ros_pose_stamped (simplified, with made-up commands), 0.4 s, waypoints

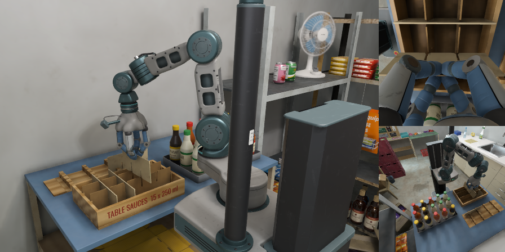R 438 149 160, -8 -3 -100, 71 -70 -4, 1, tips 0 -10 155, 10 0 155, 0 10 156, -11 0 156. Base. Camera -469 641 613, 73 -60 -32, -63 -78 1
pose: {position: {x: 0.4376, y: 0.1490, z: 0.1605}, orientation: {x: -0.920, y: -0.388, z: 0.045, w: 0.002}}
gripper: {position: 0.0010}
thumb: {thumb_x: 0.0000, thumb_y: -0.0103, thumb_z: 0.1551}
index: {index_x: 0.0098, index_y: 0.0000, index_z: 0.1553}
middle: {middle_x: 0.0000, middle_y: 0.0097, middle_z: 0.1556}
ring: {ring_x: -0.0106, ring_y: 0.0000, ring_z: 0.1561}
base: {forward: 0.0000, left: 0.0000, turn_left: 0.000}

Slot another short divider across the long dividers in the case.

pose: {position: {x: 0.4413, y: 0.1478, z: 0.1442}, orientation: {x: -0.920, y: -0.389, z: 0.044, w: 0.002}}
gripper: {position: 0.0000}
thumb: {thumb_x: 0.0000, thumb_y: 0.0147, thumb_z: 0.1381}
index: {index_x: -0.0281, index_y: -0.0010, index_z: 0.1233}
middle: {middle_x: -0.0010, middle_y: -0.0284, middle_z: 0.1226}
ring: {ring_x: 0.0294, ring_y: -0.0010, ring_z: 0.1201}
base: {forward: 0.0001, left: 0.0000, turn_left: 0.000}
